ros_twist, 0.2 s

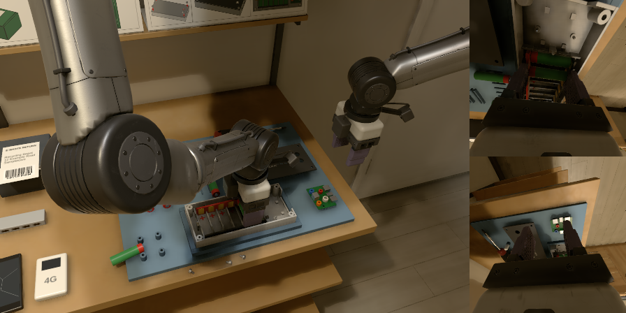R -3 -237 123, 0 0 -100, -100 -1 0, 51. L -35 5 53, 0 0 -100, -100 -1 0, 64. Base. Camera -503 213 688, 67 -25 -69, -31 -95 4

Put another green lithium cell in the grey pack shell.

right_twist: {linear: {x: 0.000, y: 0.000, z: 0.000}, angular: {x: 0.00, y: 0.00, z: 0.00}}
right_gripper: {position: 0.051}
left_twist: {linear: {x: -0.001, y: 0.001, z: -0.009}, angular: {x: 0.00, y: 0.00, z: 0.00}}
left_gripper: {position: 0.074}
cmd_vel: {linear: {x: 0.000, y: 0.000}, angular: {z: 0.00}}
